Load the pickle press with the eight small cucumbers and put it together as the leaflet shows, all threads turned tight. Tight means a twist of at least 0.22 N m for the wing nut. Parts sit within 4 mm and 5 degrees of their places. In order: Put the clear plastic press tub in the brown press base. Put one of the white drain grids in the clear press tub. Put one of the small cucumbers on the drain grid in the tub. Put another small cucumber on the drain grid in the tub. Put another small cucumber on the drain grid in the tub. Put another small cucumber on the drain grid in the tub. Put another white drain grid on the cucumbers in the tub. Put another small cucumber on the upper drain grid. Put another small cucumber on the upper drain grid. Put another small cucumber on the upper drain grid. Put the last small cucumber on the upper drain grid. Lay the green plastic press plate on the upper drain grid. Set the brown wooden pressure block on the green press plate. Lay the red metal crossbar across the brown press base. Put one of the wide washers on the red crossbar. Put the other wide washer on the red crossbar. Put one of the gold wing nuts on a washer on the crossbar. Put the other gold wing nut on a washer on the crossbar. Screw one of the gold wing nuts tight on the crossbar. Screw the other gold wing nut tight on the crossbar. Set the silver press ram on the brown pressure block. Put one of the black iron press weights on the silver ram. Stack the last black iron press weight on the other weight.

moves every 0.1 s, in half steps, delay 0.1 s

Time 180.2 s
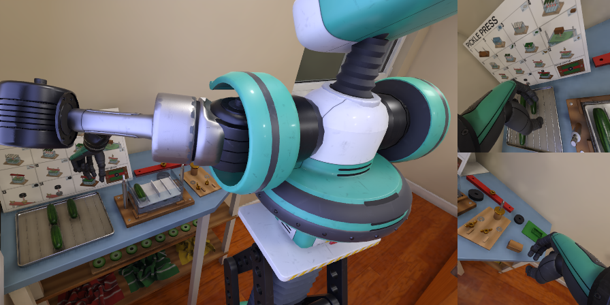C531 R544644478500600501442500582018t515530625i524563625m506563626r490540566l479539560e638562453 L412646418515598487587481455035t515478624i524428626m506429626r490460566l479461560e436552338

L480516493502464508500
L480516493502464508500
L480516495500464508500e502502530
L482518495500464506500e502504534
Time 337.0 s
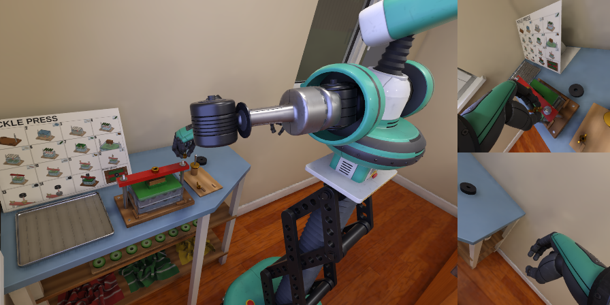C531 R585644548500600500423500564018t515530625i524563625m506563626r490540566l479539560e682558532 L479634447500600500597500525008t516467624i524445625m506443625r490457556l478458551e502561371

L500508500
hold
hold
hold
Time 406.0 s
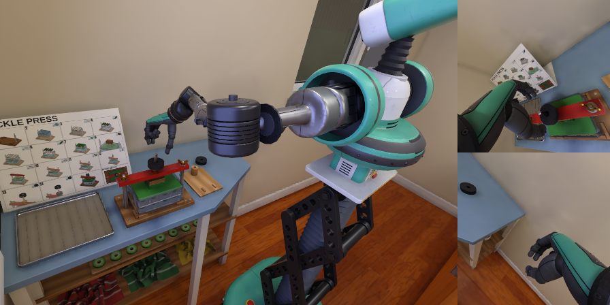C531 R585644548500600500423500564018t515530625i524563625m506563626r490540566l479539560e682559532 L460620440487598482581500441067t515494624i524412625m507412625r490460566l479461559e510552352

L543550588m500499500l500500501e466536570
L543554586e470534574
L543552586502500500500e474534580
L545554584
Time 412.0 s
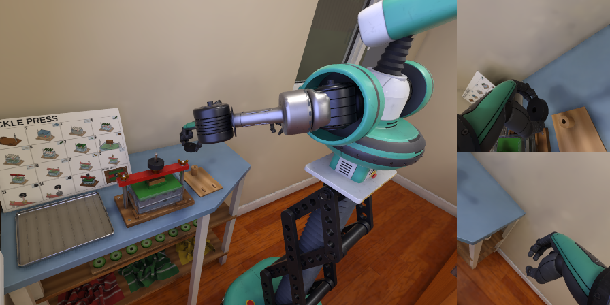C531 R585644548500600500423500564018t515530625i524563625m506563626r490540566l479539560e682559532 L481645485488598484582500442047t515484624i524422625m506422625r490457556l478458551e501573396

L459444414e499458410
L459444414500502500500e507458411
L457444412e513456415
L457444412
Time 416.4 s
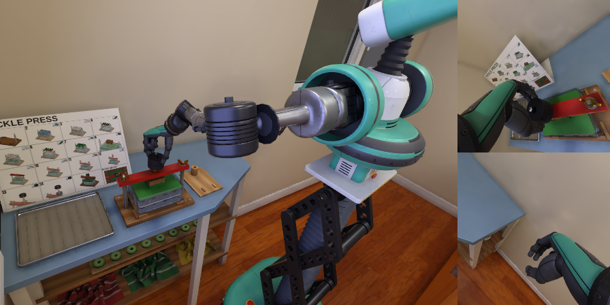C531 R585644548500600500423500564018t515530625i524563625m506563626r490540566l479539560e682559532 L458630436488598483582500442047t515485625i524423625m506422625r490457556l478458551e510554353

hold
hold
hold
hold
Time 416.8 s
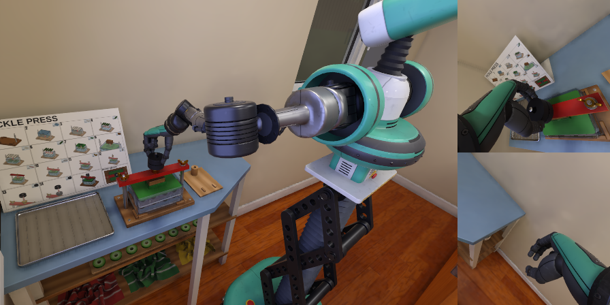C531 R585644548500600500423500564018t515530625i524563625m506563626r490540566l479539560e682559532 L458630436488598483582500442047t515485625i524423625m506422625r490457556l478458551e510554353

L502500500t502484498i499508499m500508498
Lt500496500i500502500m500502500
Lt500501500i500499500m500499500
Lt500501500i500499500m500499500
Lt500501500i500498500m500498500
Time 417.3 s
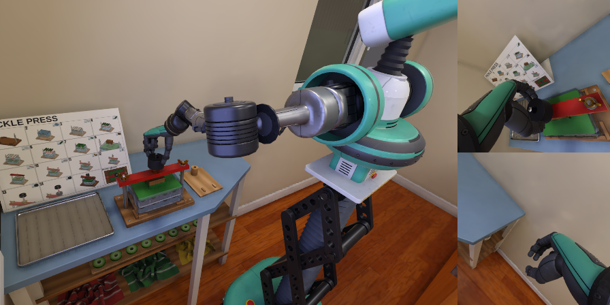C531 R585644548500600500423500564018t515530625i524563625m506563626r490540566l479539560e682559532 L458630436488598483581500442051t515487625i524421626m506421626r490457556l478458551e510554353

Lt500502500i500497500m500498500
Lt500507500i500493500m500494500r500501502l500501501
Lt500506500r500503503l501503503
Lt500504500r500502506l500501504
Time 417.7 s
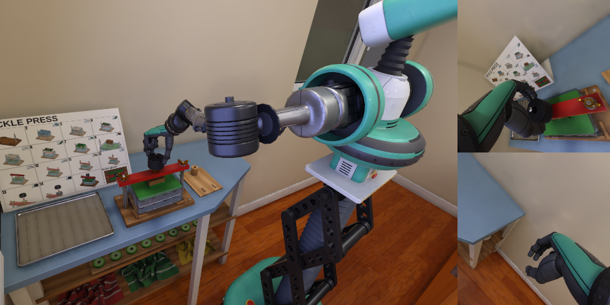C531 R585644548500600500423500564018t515530625i524563625m506563626r490540566l479539560e682559532 L458630436488598483581500442060t515491625i524416626m506416626r490458557l478459551e510554353

Lr500501504l500501503
L500492500t500500499r500500503l501500506
L500472500r500500502
L500448500500502500500t500499500r500500502
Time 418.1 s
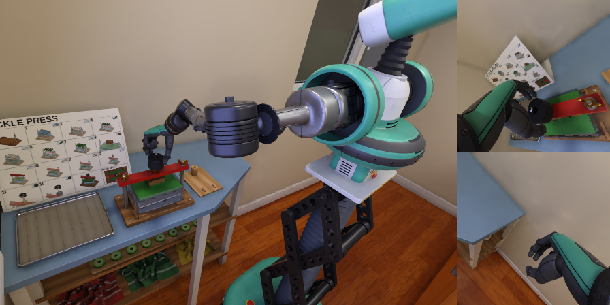C531 R585644548500600500423500564018t515530625i524563625m506563626r490540566l479539560e682559532 L458629436488598483582500442064t515493624i524414626m506414626r490460562l479461557e510553353

L500424500500504500500r500500502l500500501
L498410502504510496500r500500502
L494414504508520492500r500500502
L492422506511528489500
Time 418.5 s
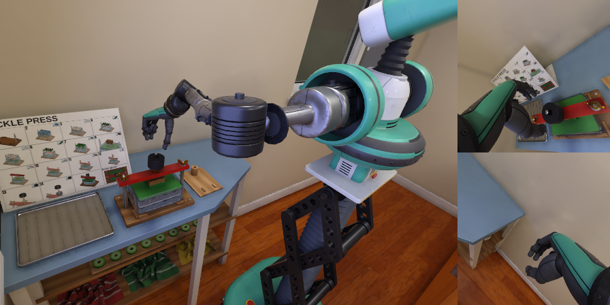C531 R585644548500600500423500564018t515530625i524563625m506563626r490540566l479539560e682559532 L458613436489598486578500438063t515492625i524414626m506414626r490460565l479461559e512550349

L490430507511532489500
L490432507511532489500
L490436507509530489500
L492440506507528490500
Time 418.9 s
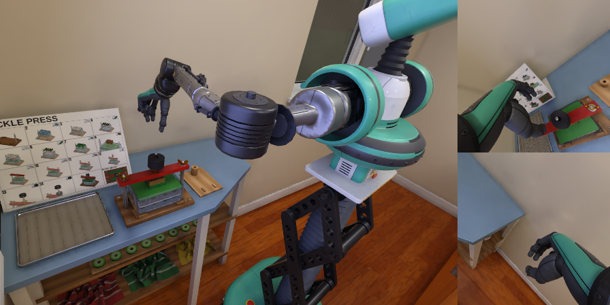C531 R585644548500600500423500564018t515530625i524563625m506563626r490540566l479539560e682559532 L456597438494600496562500421063t515492625i524414626m506414626r490460566l479461559e515548346

L494454506505522490500
L496468504506516494500
L498484502
L500494500500502498500
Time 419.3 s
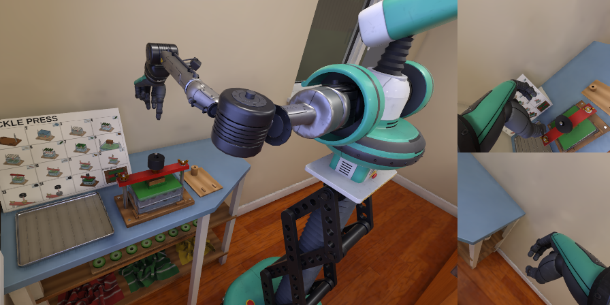C531 R585644548500600500423500564018t515530625i524563625m506563626r490540566l479539560e682559532 L455589439499600500550501413063t515492625i524414626m506414626r490460566l479461559e513548348

hold
L500500500500500500500
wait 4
L500500498
L498502498
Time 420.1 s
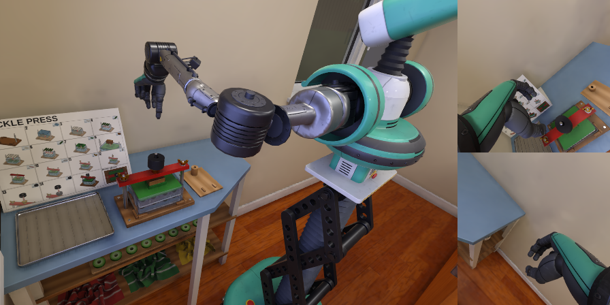C531 R585644548500600500423500564018t515530625i524563625m506563626r490540566l479539560e682559532 L455588439500600500549500413063t515492625i524414626m506414626r490460566l479461559e513548348

hold
hold
hold
hold
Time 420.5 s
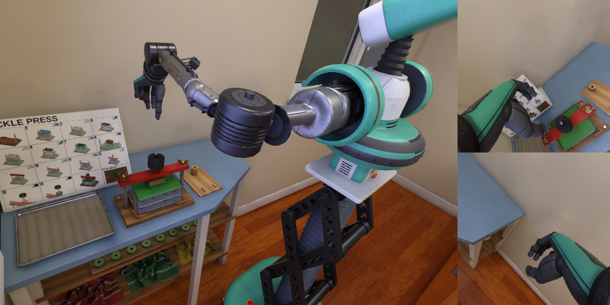C531 R585644548500600500423500564018t515530625i524563625m506563626r490540566l479539560e682559532 L455589439500600500549500413063t515492625i524414626m506414626r490460566l479461559e513548348

hold
hold
hold
hold
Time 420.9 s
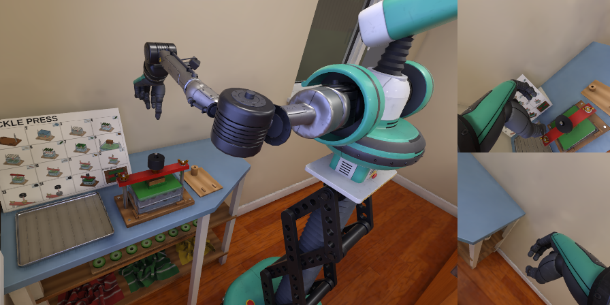C531 R585644548500600500423500564018t515530625i524563625m506563626r490540566l479539560e682559532 L455589439500600500549500413063t515492625i524414626m506414626r490460566l479461559e513548348

hold
hold
hold
hold
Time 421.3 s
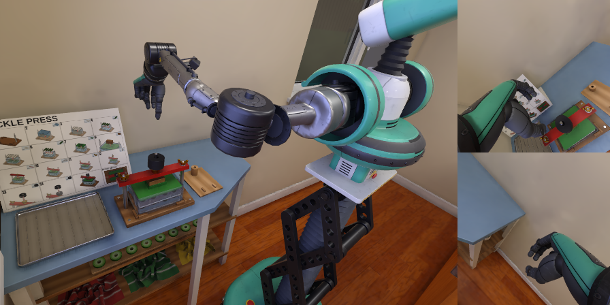C531 R585644548500600500423500564018t515530625i524563625m506563626r490540566l479539560e682559532 L455589439500600500549500413063t515492625i524414626m506414626r490460566l479461559e513548348

done
